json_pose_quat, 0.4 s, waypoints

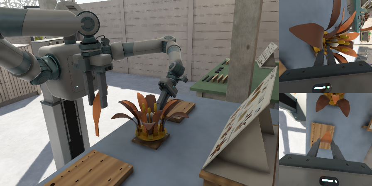R 533 -304 307, 0 0 -100, 100 0 0, 45. L 556 69 122, -6 -75 -66, -13 -65 75, 13. Base. Camera 1031 -770 578, -53 77 -34, 83 55 -5
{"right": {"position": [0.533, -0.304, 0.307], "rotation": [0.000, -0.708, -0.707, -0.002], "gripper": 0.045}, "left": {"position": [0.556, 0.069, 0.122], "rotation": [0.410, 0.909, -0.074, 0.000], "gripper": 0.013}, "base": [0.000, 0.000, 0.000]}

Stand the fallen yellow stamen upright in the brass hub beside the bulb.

{"right": {"gripper": 0.035}, "left": {"position": [0.553, 0.035, 0.092]}}
